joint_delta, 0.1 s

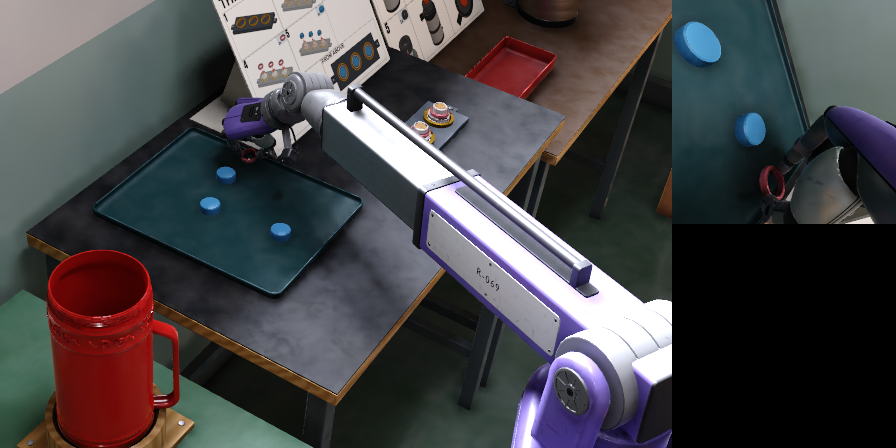R joints 44 84 234 17 -44 -66, 677 -557 34, 1 -44 -90, 100 8 -3, 9, tips 15 25 122, 15 65 123, 7 35 82, -8 30 74, -18 32 66. Torso joints 645. Base. Camera 246 951 1200, 13 -76 -64, -96 -25 10

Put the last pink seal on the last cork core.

R514520469502478497497t500502500i501497499m500500500r500500499l501500500 B500500500
